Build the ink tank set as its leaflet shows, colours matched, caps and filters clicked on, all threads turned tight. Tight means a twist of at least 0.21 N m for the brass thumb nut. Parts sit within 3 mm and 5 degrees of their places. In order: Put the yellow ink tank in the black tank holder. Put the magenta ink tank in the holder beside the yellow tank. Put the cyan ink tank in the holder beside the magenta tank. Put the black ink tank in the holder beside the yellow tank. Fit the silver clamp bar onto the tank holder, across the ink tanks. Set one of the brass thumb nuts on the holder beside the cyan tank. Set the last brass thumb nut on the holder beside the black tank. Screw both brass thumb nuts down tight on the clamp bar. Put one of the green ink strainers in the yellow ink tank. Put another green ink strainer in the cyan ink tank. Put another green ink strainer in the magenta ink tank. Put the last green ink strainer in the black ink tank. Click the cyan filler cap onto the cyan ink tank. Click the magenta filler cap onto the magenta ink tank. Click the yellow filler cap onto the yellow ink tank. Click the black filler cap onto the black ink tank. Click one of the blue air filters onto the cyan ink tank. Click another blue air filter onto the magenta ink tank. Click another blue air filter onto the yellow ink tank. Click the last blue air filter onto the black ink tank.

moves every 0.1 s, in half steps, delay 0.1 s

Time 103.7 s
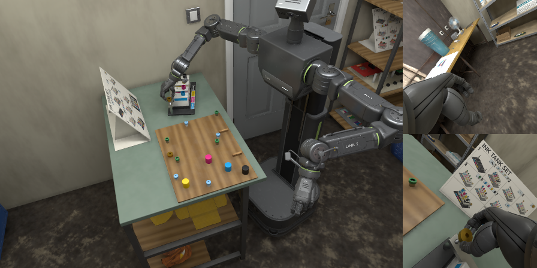C543 R438751591500600500405500468021t513522604i520556605m505555604r491535547l482535543e506680652 L566724394500600500539500592039t513487604i519436605m505435605r491466556l482467550e649677437

Rt501517495i498489497m501494498r500501500
hold
hold
hold
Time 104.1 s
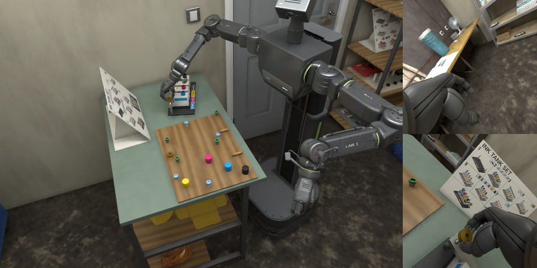C543 R438752591500600500405500468021t512522604i519556605m506555605r491536547l482535543e506680652 L566724394500600500539500592039t513487604i519436605m505435605r491466556l482467550e649677437

hold
R503500503
R503504503
R503508503
R503512503
R501512502
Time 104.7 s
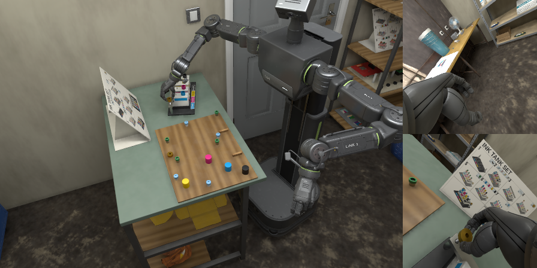C543 R438752591500600500405500468021t512522604i519556605m506555605r491536547l482535543e506680652 L566724394500600500539500592039t513487604i519436605m505435605r491466556l482467550e649677437

R501510502
R503506500
R503504500
hold
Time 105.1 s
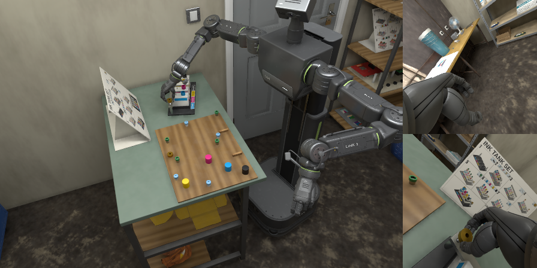C543 R438754591500600500405500468021t512522604i519556605m506555605r491536547l482535543e505680652 L566724394500600500539500592039t513487604i519436605m505435605r491466556l482467550e649677437

hold
hold
R501504502
R501508502
R501510502
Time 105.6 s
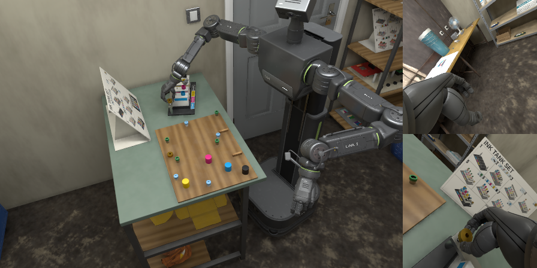C543 R438754591500600500405500468021t512522604i519556605m506555605r491536547l482535543e505681652 L566724394500600500539500592039t513487604i519436605m505435605r491466556l482467550e649677437

R501508502500506500500
R501506502500528500500
R501502502500556500500
R502500499500578500500
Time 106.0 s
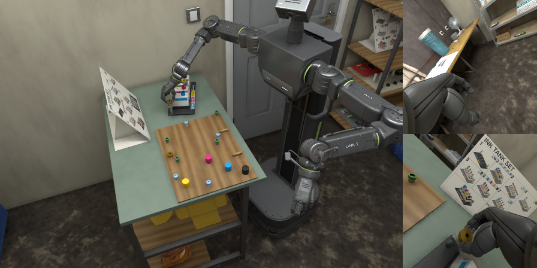C543 R438756591500600500404500471021t512522604i519556605m506555605r491536547l482535543e505681651 L566724394500600500539500592039t513487604i519436605m505435605r491466556l482467550e649677437

R500498500500584500500t504517495i499490497e462502464
R500498500501566502500
hold
hold
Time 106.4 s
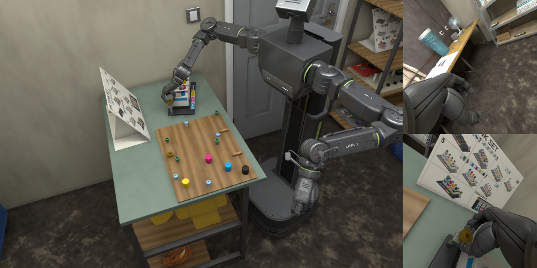C543 R438756591500600500401500510021t511521604i520555605m506555605r491536547l482535543e500681647 L566724394500600500539500592039t513487604i519436605m505435605r491466556l482467550e649677437

hold
hold
hold
Rt504514496i499493498m499495498
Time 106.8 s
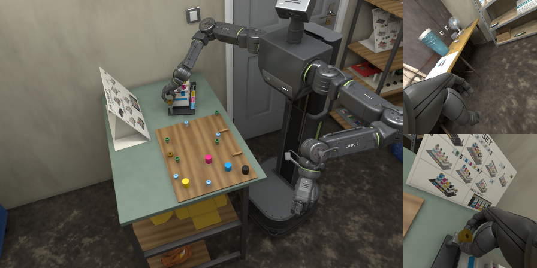C543 R438756591500600501402500518022t511521604i520555605m506555605r491536547l482535543e499681646 L566724394500600500539500592039t513487604i519436605m505435605r491466556l482467550e649677437

Rt501505499i500498499m500498499
R500496500t500499500i500501500m500501500
R501494502t500499500
R503486500t500499500i500502500m500502500
R503478497t500499500i500503500m500503500
R503460485500494500500t501495500i500506500m500506500r500499501l500500501
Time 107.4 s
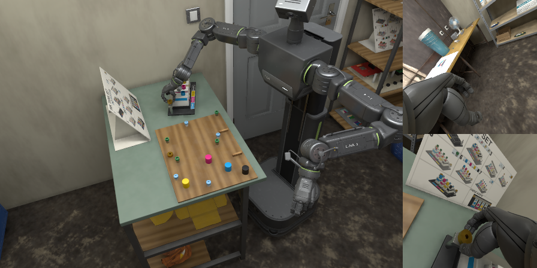C543 R438756591500600501402500518026t511518604i520557605m506556605r491536547l482535543e499681646 L566724394500600500539500592039t513487604i519436605m505435605r491466556l482467550e649677437

R503450463500488500500t501490500i500511500m500511500r500500503
R505458428500474500500t501490500i500512500m500512500r500499503l500499503
R505476394500462500500t501493500i500508500r500497504l501498505
R507498371500454500500t501497500r500499505
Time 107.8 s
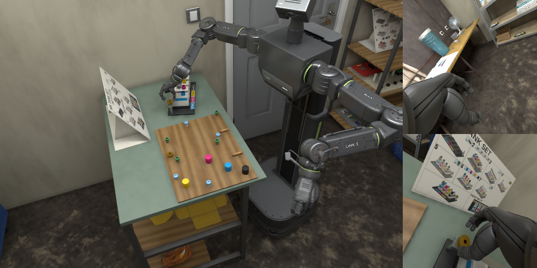C543 R439749587500600500401500513044t512510605i520567605m506567605r491535549l482535544e499680646 L566724394500600500539500592039t513487604i519436605m505435605r491466556l482467550e649677437

R507514359499452498500l500500503
R510524356499450498500r500501503l500500501e444506414
R510528356497450500500l500500501 L501498502
R510530356498450501500
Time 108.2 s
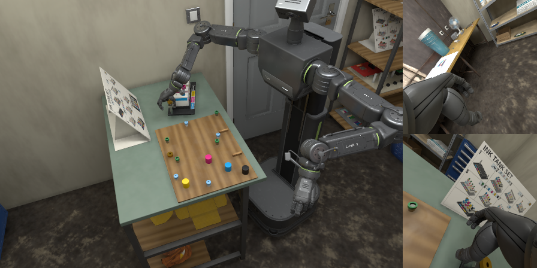C543 R439750566500600501401500488051t512507605i520571605m506571605r491534554l482533548e491681635 L566724394500600500539500592039t513487604i519436605m505435605r491466556l482467550e649677437

R509530357498450501500l500500501
R509532357498450501500
R509532357498450501500e466516390
R509532355498450501500e472518385
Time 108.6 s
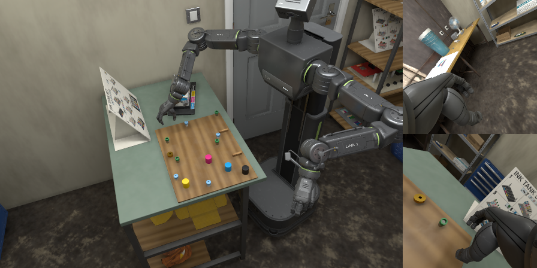C543 R440755544500600501407500463051t513507605i520571605m506571605r491534555l482533549e484683620 L566724394500600500539500592039t513487604i519436605m505435605r491466556l482467550e649677437

R508530356498450501500e478516380
R507530359498450501500e484518375
R506530367498452501500
R506534391498460501500
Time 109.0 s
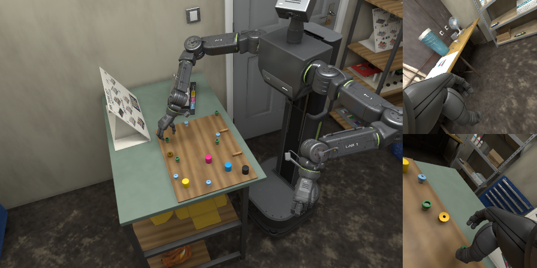C543 R441760522500600501420501439051t513507605i520571605m506571605r491534555l482533550e480686603 L566724394500600500539500592039t513487604i519436605m505435605r491466556l482467550e649677437

R504536421498472501500
R504530455498484501500
R503518479
hold
